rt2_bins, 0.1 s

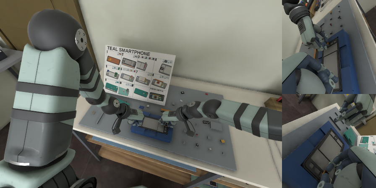R 468 27 51, 0 1 -100, -2 100 1, 1, tips 15 29 90, 15 48 91, 6 37 55, -9 35 49. L 401 158 84, 0 -1 -100, -60 80 -1, 0, tips 18 -37 67, 15 -40 104, 5 -36 62, -8 -33 56. Base. Head 22 48. Camera 128 30 643, 62 25 -74, 37 -93 0

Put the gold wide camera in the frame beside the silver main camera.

0 128 128 127 128 125 134 255 128 128 128 128 128 128 128 128 128 128 128 128 128 128 128 128 128 128 255 128 128 128 128 128 128 128 128 128 128 128 128 128 128 128 128 128
